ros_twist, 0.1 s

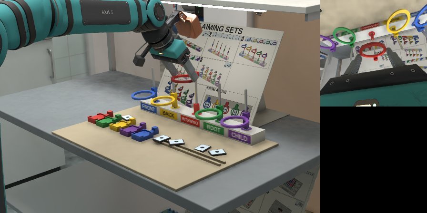R 652 387 169, 54 20 -82, -35 94 0, 73. Camera 92 -961 545, 32 90 -31, 94 -35 -4

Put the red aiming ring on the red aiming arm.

twist: {linear: {x: 0.001, y: 0.004, z: -0.035}, angular: {x: 0.00, y: 0.00, z: 0.00}}
gripper: {position: 0.063}
